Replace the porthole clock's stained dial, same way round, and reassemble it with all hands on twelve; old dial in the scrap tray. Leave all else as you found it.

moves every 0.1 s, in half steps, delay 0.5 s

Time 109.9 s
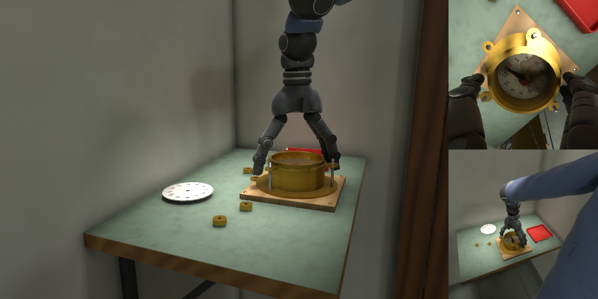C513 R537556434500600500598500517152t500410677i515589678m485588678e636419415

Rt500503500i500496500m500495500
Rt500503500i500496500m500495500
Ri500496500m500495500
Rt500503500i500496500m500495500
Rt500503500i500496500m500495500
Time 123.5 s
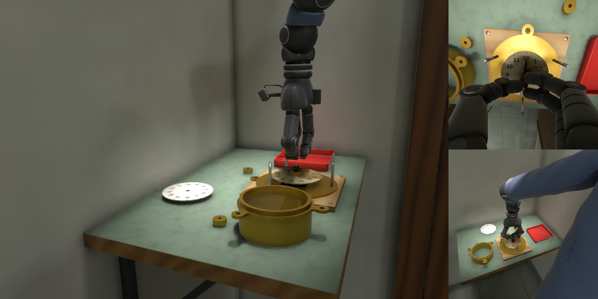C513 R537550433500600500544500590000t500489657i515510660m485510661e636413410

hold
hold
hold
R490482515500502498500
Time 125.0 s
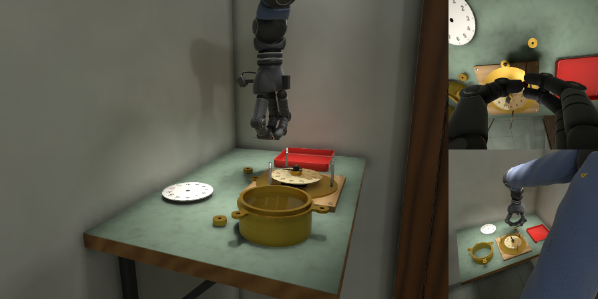C513 R522544460500600499560501580000t500489657i515510660m485510661e618422415

R492598517502518500500
R496586503504514501500
R498562498
R499540496502502500500
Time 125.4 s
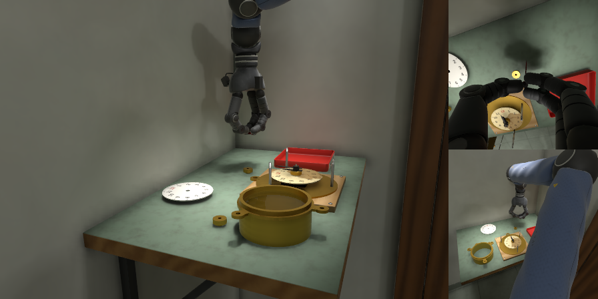C513 R511546481500600499575501566000t500489657i515510660m485510661e602435420

R498522498
R498514498
hold
hold
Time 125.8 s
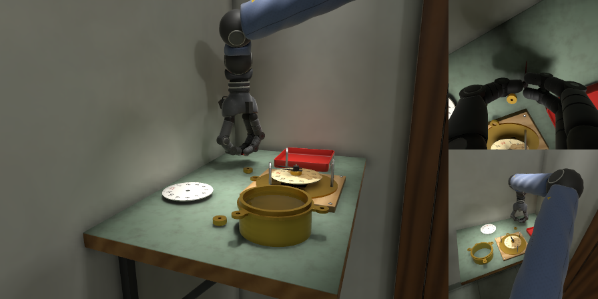C513 R509567485500600500583500556000t500489657i515510660m485510661e600447427

hold
R499498496i500498499m500498499
R497498494t500501500i500499500m500499500
R495498493t500499500i500501500m500501500
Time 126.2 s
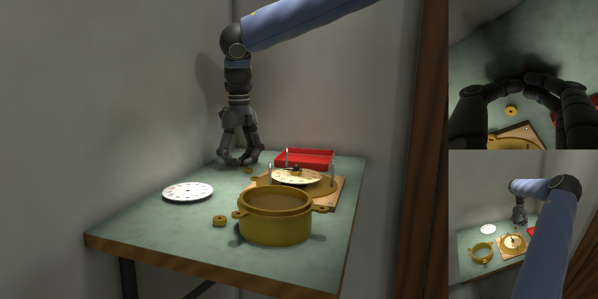C513 R508570485500600500583500556000t500489657i515510660m485510660e600449428

R493498495
R493498495t500497500i500502500m500502500
R493498493t500499500i500501500m500501500
R493498493t500495500i500506500m500506500
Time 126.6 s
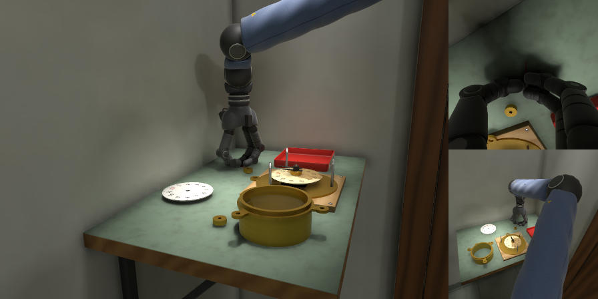C513 R508570485500600500583500556000t500489657i515510660m485511660e600449428

R493498493i500506500m500506500
R495498493t500488501i500515499m500515499
R495498493t500497501i500508500m500508500
R495496495t500491501i500514499m500514499
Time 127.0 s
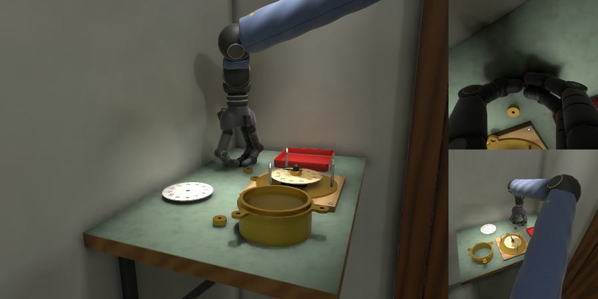C513 R507570484500600500583500556003t500487657i515512660m485512660e599449428

R493496495t500496501i500508500m500507500
R493498495t500491500i500512499m500512499
R495498493t500495500i500507500m500507500
R495498493t500491501i500509500m500509500
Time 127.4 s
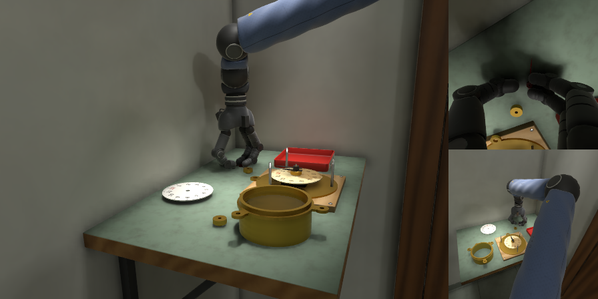C513 R506570483500600500583500556023t500478658i515523660m485523660e598450427

R495496493t500493500i500507500m500507500
R493494493t500493502i500507502m500507502
R493492495t500496501i500504503m500504503
R493490495t500496505i500504507m500504507
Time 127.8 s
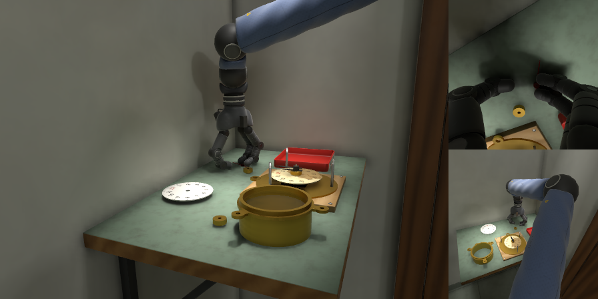C513 R505570482500600500583500556041t500471658i515535659m485535659e597450427

R495486493i500502507m500503507
R495486493t500495508i500501509m500503510
R495486493t500497504i500498505m500500507
R493488493t500496507i500499507m500500508
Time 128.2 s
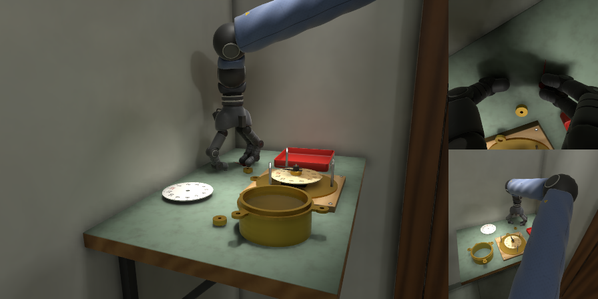C513 R504570481500600500583500556057t500463660i515543661m485543661e597449427

R493490493t500498504i500499504m500499505
R493490495t500495507i500502506m500501506
R495490495i500502505m500501505
R497492496i500501503
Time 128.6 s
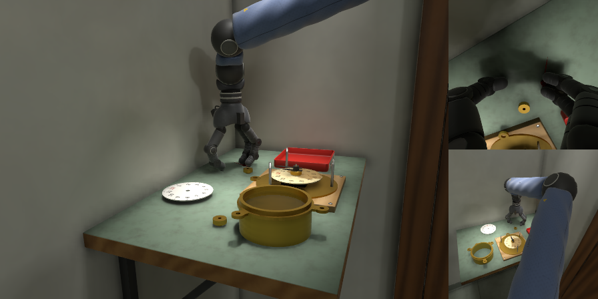C513 R503567481500600500583500556065t500458668i515545670m485546671e596448426

R499494496i500500501m500499501
R498492498t500500501
R498488498m500499499
Rm500499499
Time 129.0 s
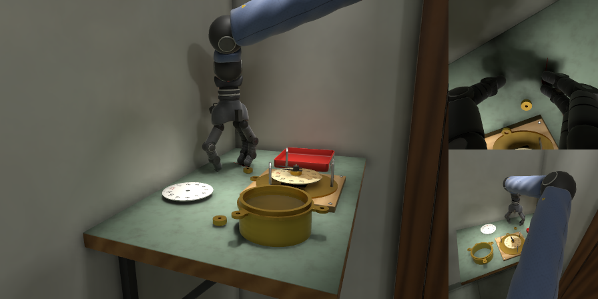C513 R501565480500600500583500556072t500453675i515546677m485548679e595447425

Rm500500499
Rm500500499
hold
R501494494t500504494i500496494m500496494
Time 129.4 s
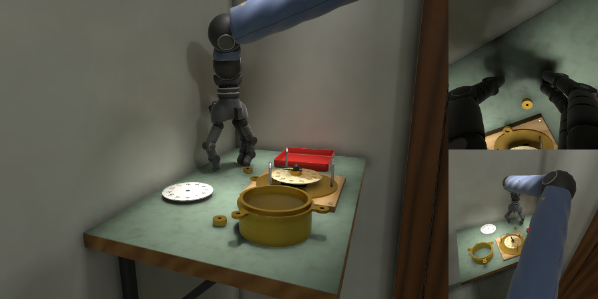C513 R501564480500600500583500556072t500452677i515547678m485547679e595446425

R512480481500498500500t500509489i500488482m500488482
R525466465500494500500t500511483i500489483m500489483
R541452445500486500500t500511487i500490489m500490489
R553448428500478500500i500490497m500490497
R563442419500470500500t500504498i500488499m500489499
R567446414500466500500t500503500i500488500m500488500
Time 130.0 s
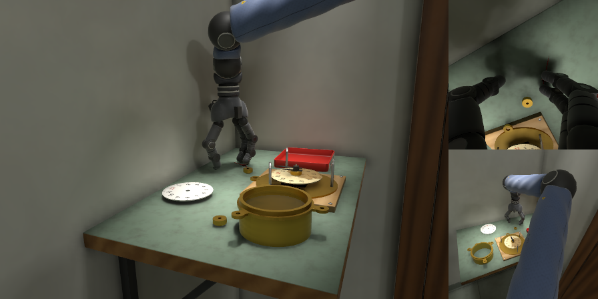C513 R503562478500600500582500557055t500459669i515537667m485536667e597445424

R568458410498464498500t500505501i500495500m500495500
R568472406496466498500t500507500i500495500m500495500
R570488406496468498500t500508500i500499500m500499500
R570498410498470500500t500502499i500497499m500497499e572474487
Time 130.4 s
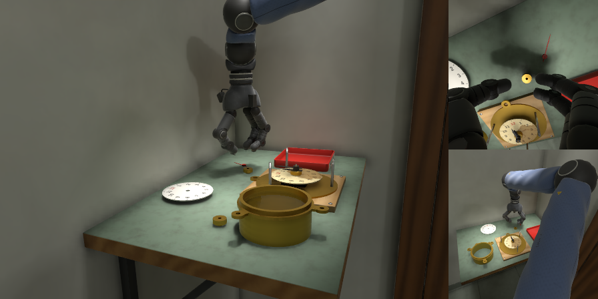C513 R512553465500600501573500568035t500468658i515526660m485526660e612433422

R558506425498476500500t500502500i500497500m500497500
R542514443498484500500t500504500
R525518463t500505500
R513516479498498498500t500501500
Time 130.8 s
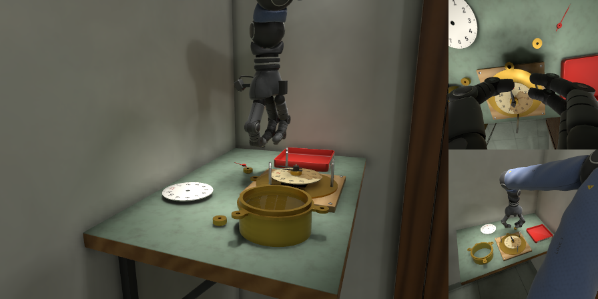C513 R527546446500600501554499584022t500475659i515519660m485519660e630423418

Rt500505497i500496498m500496498
Rt500502500i500501500m500501500
R498498498t500503499i500498499m500498499
Rt500500501i500502501m500502501
